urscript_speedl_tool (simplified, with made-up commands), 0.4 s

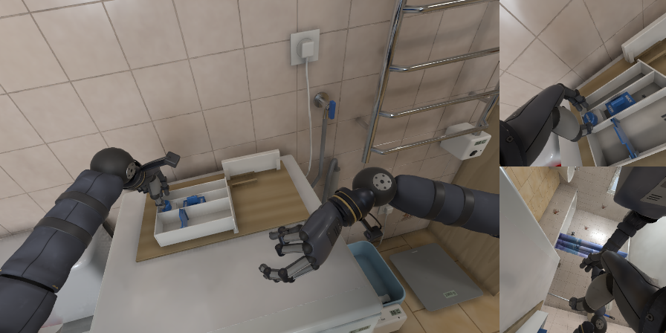R -8 419 254, -92 37 15, -21 -12 -97, 64, tips 15 7 124, 24 87 125, 7 86 125, -10 40 66, -22 39 59. L -290 459 459, 2 100 -1, 21 -1 -98, 31, tips 15 -24 124, 24 -69 125, 6 -71 126, -10 -41 57, -22 -41 51. Base. Camera 548, -8 63 77, 99 12 0

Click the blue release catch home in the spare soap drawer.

right: speedl(in_tool([0.000, 0.000, 0.000, 0.00, 0.00, 0.00]), a=5)
right: rq_move(84)
right: set_thumb([0.000, 0.000, 0.000])
right: set_index([0.000, 0.000, 0.000])
right: set_middle([0.000, 0.000, 0.000])
right: set_ring([0.000, 0.000, 0.000])
right: set_little([0.000, 0.000, 0.000])
left: speedl(in_tool([-0.002, -0.049, 0.014, 0.00, 0.00, 0.00]), a=5)
left: rq_move(166)
left: set_thumb([0.000, 0.000, 0.000])
left: set_index([0.000, 0.000, 0.000])
left: set_middle([0.000, 0.000, 0.000])
left: set_ring([0.000, 0.001, 0.009])
left: set_little([0.001, 0.001, 0.008])
set_base([0.000, 0.000, 0.000])
